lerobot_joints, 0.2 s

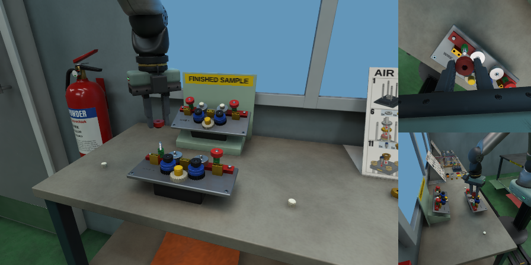R joints -23 28 -13 100 7 53 -37, 543 115 159, 0 -1 -100, 70 -71 0, 28. Torso joints 505. Base. Camera 92 -137 345, 87 29 -39, 31 -95 -1
{"j1.pos": -22.6, "j2.pos": 28.2, "j3.pos": -12.6, "j4.pos": 100.3, "j5.pos": 7.1, "j6.pos": 52.5, "j7.pos": -37.2, "grip.pos": 26, "t1.pos": 504.9, "forward.pos": 0.0, "left.pos": 0.0, "turn_left.pos": 0.0}

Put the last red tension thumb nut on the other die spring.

{"j1.pos": -22.4, "j2.pos": 29.1, "j3.pos": -12.3, "j4.pos": 101.0, "j5.pos": 7.4, "j6.pos": 50.9, "j7.pos": -37.5, "grip.pos": 17, "t1.pos": 504.8, "forward.pos": 0.0, "left.pos": -0.1, "turn_left.pos": 0.0}
